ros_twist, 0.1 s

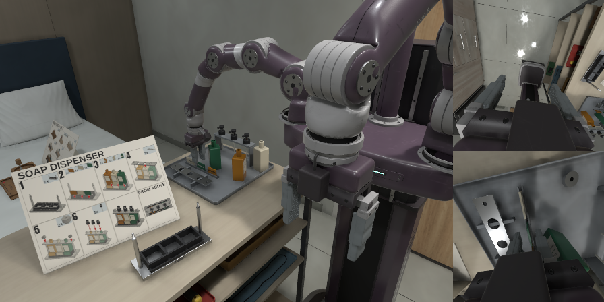R 90 -669 60, 0 0 -100, -100 -5 0, 30. L 467 122 384, 0 0 -100, 0 -100 0, 94. Base. Camera 795 290 692, -60 -66 -45, -73 69 -4

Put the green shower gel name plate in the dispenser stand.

right_twist: {linear: {x: 0.003, y: 0.002, z: -0.048}, angular: {x: 0.00, y: 0.00, z: 0.00}}
right_gripper: {position: 0.030}
left_twist: {linear: {x: 0.000, y: 0.000, z: 0.000}, angular: {x: 0.00, y: 0.00, z: 0.00}}
left_gripper: {position: 0.094}
cmd_vel: {linear: {x: 0.000, y: 0.000}, angular: {z: 0.00}}
